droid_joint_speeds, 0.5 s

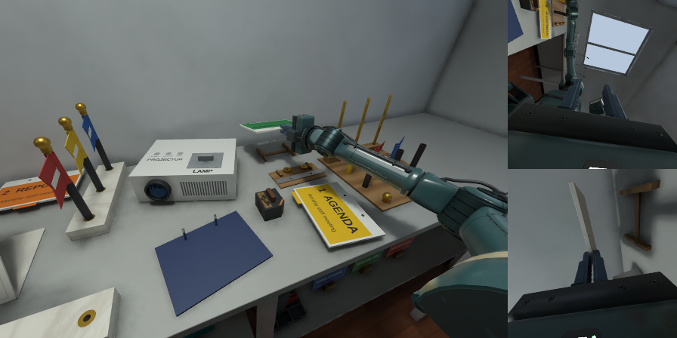R joints 53 58 -51 85 28 -22 -42, 693 -385 140, 98 8 -19, -20 5 -98, 5. L joints 93 68 -76 99 -2 70 18, 402 174 352, -18 -98 0, 0 0 100, 40. Torso joints 260. Base. Head -22 34. Camera 112 -34 427, 77 -31 -56, -38 -93 0

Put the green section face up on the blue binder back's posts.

[-0.23, 0.24, 0.36, 0.37, -0.12, 0.49, 0.22, 1.00, -0.03, -0.03, 0.00, 0.08, -0.01, -0.11, -0.02, 0.64, 0.000, 0.000, 0.000, 0.000, 0.00, 0.00]
